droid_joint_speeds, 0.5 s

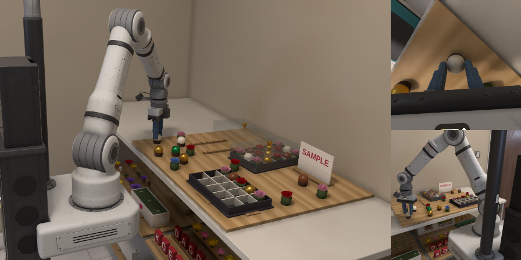R joints -45 24 110 0 46 90, 409 347 829, 1 0 -100, 71 71 1, 32. Torso joints 362. Base. Camera -265 -1177 1404, 46 83 -31, 88 -47 6

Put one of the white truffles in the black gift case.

[0.09, -0.18, 0.05, 0.00, 0.14, -0.09, 0.74, 0.000, 0.000, 0.000, 0.000]
